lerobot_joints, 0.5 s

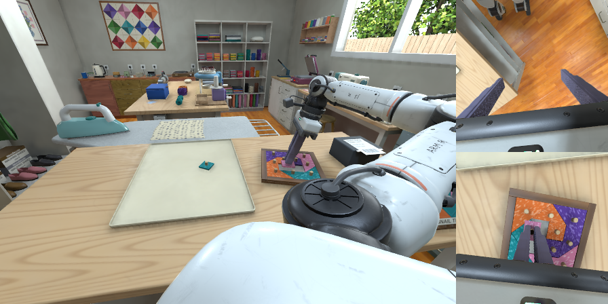R joints 76 134 -78 89 -69 86 -60, 108 -684 64, 21 6 -98, 26 -97 0, 9. L joints 146 8 -139 43 151 -111 21, 492 182 363, 0 0 -100, 0 100 0, 128. Torso joints 400. Base. Head -68 30. Camera 104 -84 417, 32 -80 -50, -93 -37 0
{"right_j1.pos": 75.9, "right_j2.pos": 134.5, "right_j3.pos": -77.5, "right_j4.pos": 88.8, "right_j5.pos": -69.4, "right_j6.pos": 86.3, "right_j7.pos": -59.5, "right_grip.pos": 7, "left_j1.pos": 146.2, "left_j2.pos": 8.2, "left_j3.pos": -139.2, "left_j4.pos": 43.1, "left_j5.pos": 151.0, "left_j6.pos": -111.4, "left_j7.pos": 21.4, "left_grip.pos": 100, "t1.pos": 399.5, "forward.pos": 0.0, "left.pos": 0.0, "turn_left.pos": 0.0, "pan.pos": -68.0, "tilt.pos": 30.0}

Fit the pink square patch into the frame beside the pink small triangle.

{"right_j1.pos": 76.1, "right_j2.pos": 134.4, "right_j3.pos": -79.5, "right_j4.pos": 81.0, "right_j5.pos": -69.5, "right_j6.pos": 87.4, "right_j7.pos": -66.4, "right_grip.pos": 5, "left_j1.pos": 146.2, "left_j2.pos": 8.2, "left_j3.pos": -139.2, "left_j4.pos": 43.2, "left_j5.pos": 150.9, "left_j6.pos": -111.4, "left_j7.pos": 21.4, "left_grip.pos": 100, "t1.pos": 399.6, "forward.pos": 0.0, "left.pos": 0.0, "turn_left.pos": 0.0, "pan.pos": -68.0, "tilt.pos": 30.0}
